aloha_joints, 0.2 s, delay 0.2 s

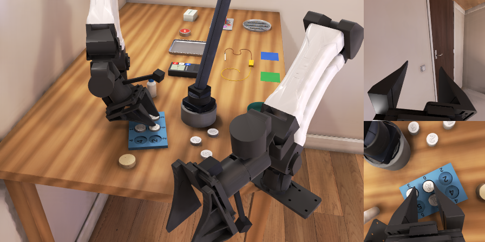R joints 49 -9 143 39 63 105, 124 -48 37, -27 38 -88, 81 59 0, 42. L joints -5 -41 170 -22 76 -23, 359 301 91, 95 -17 -27, 25 92 31, 75. Camera 618 561 612, -56 -57 -60, -71 70 0
[-0.088, -0.713, 2.960, -0.389, 1.321, -0.398, 1.00, 0.861, -0.163, 2.497, 0.682, 1.095, 1.831, 0.56]

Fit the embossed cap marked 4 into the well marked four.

[-0.088, -0.713, 2.960, -0.389, 1.321, -0.398, 1.00, 0.859, -0.116, 2.493, 0.636, 1.094, 1.831, 0.56]
